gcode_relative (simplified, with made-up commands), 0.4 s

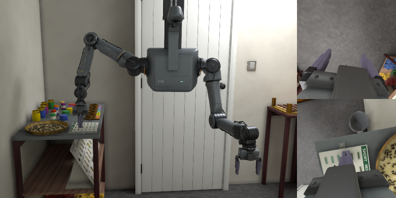R 156 -575 892, 34 5 -94, 15 -99 0, 2. L 502 383 762, 0 0 -100, 0 -100 0, 94. Base. Camera 2040 -65 1439, -98 -4 -19, -4 100 1

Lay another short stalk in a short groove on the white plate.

T1 G91 G1 X-0.6 Y8.4 Z-8.1 A0.2 B-0.1 C-0.2 S0.0
